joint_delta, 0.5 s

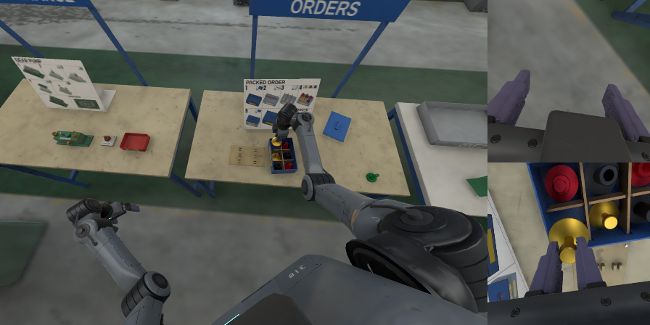R joints 21 10 28 69 -52 -92 -40, 504 -426 131, 0 0 -100, -88 47 0, 21. L joints 21 8 21 70 -14 -93 -8, 527 418 135, 0 0 -100, 0 -100 0, 94. Torso joints 639. Base. Camera 208 -28 926, 31 -18 -93, -51 -86 0

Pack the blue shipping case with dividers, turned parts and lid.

R493529450455530562505480 B500500500
